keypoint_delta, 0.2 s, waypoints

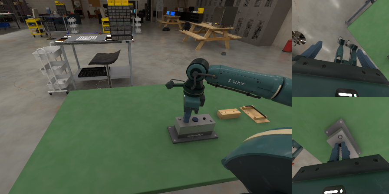R 163 381 408, -1 100 -1, 22 1 98, 9. L -428 157 69, 1 100 -1, 73 0 68, 110. Base. Head -31 34. Camera 1355, 0 56 83, 100 0 0

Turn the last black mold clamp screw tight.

R500500500497500485503500515 B500500500
